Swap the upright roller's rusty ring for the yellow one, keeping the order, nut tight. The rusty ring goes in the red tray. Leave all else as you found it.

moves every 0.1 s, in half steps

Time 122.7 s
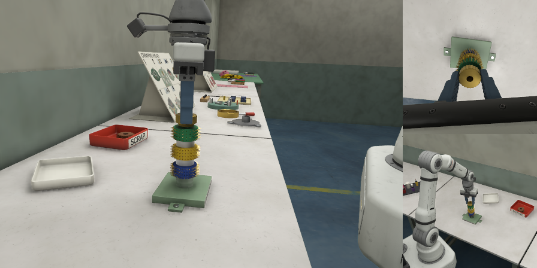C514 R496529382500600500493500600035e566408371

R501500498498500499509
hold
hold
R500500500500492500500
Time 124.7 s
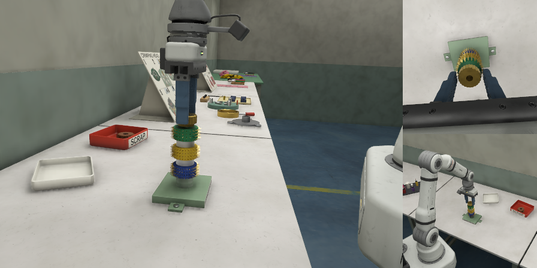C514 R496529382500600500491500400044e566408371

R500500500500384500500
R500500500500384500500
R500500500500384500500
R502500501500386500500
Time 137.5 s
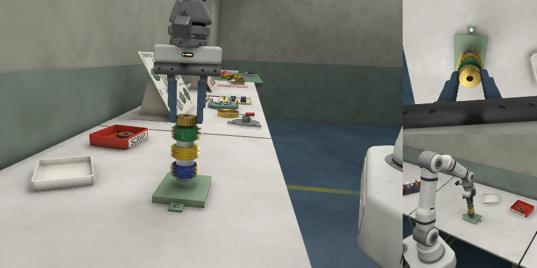C514 R496529382500600500400500508036e566408371

R500500500498618499500
R500500500500612500500
R500500500500604500500
R500500500500586500500
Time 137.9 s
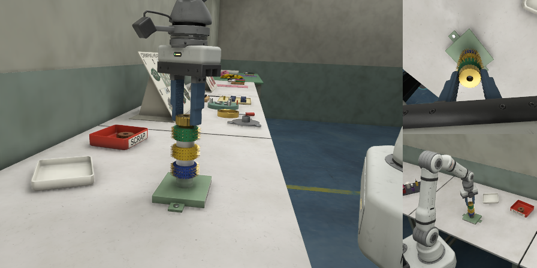C514 R496529382500600500433500574036e566408371

R500500500500568500500
R500500500500546500500
hold
R500500500500510500500
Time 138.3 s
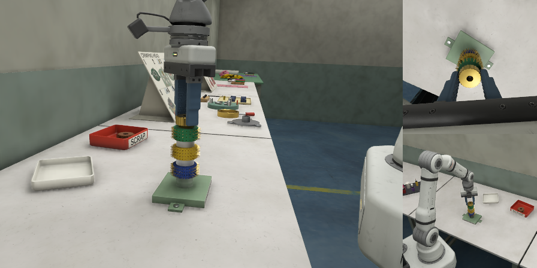C514 R496529382500600500453500588036e566409372

hold
hold
R500500500500532500500
R500500500500556500500
R500500500500562500500
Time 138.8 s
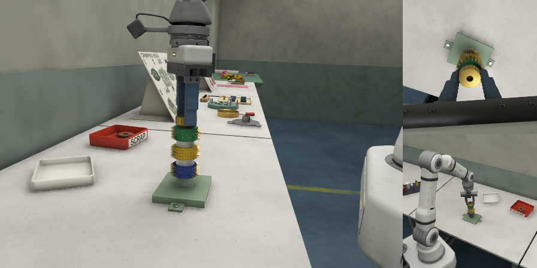C514 R496529382500600500470500595036e566409372

R500498500500550500500
R500498500500534500500
hold
hold
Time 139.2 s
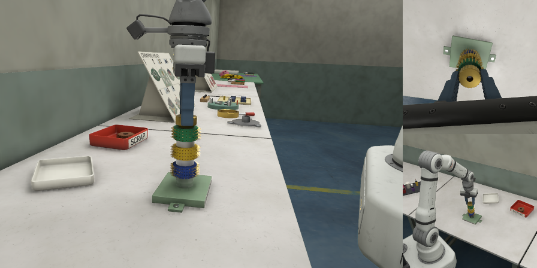C514 R496529382500600500488500599035e566409372

hold
hold
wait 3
R500498500500508500519
hold
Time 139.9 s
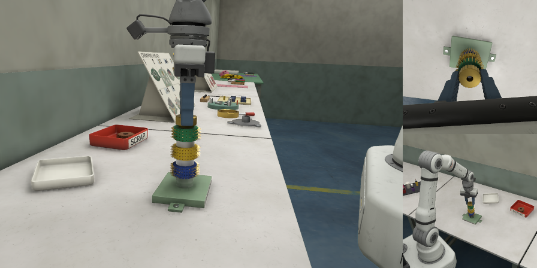C514 R496529382500600500490500599035e566409371

hold
hold
hold
hold
